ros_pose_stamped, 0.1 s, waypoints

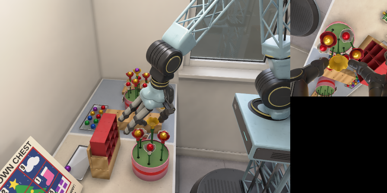R 540 192 269, 11 -14 -98, 88 48 3, 45, tips 0 -35 176, 30 111 167, 0 33 178, -30 117 164. Base. Camera 473 820 786, 13 -83 -54, -99 -16 0
pose: {position: {x: 0.5401, y: 0.1917, z: 0.2689}, orientation: {x: 0.508, y: 0.857, z: -0.031, w: 0.084}}
gripper: {position: 0.0449}
thumb: {thumb_x: 0.0000, thumb_y: -0.0351, thumb_z: 0.1758}
index: {index_x: 0.0303, index_y: 0.1114, index_z: 0.1671}
middle: {middle_x: 0.0000, middle_y: 0.0331, middle_z: 0.1780}
ring: {ring_x: -0.0303, ring_y: 0.1165, ring_z: 0.1641}
base: {forward: 0.0000, left: 0.0000, turn_left: 0.000}

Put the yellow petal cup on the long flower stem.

pose: {position: {x: 0.5425, y: 0.1921, z: 0.2645}, orientation: {x: 0.505, y: 0.859, z: -0.027, w: 0.081}}
gripper: {position: 0.0299}
thumb: {thumb_x: 0.0000, thumb_y: -0.0329, thumb_z: 0.1763}
index: {index_x: 0.0303, index_y: 0.1111, index_z: 0.1673}
middle: {middle_x: 0.0000, middle_y: 0.0278, middle_z: 0.1770}
ring: {ring_x: -0.0303, ring_y: 0.1174, ring_z: 0.1637}
base: {forward: 0.0000, left: -0.0001, turn_left: 0.000}
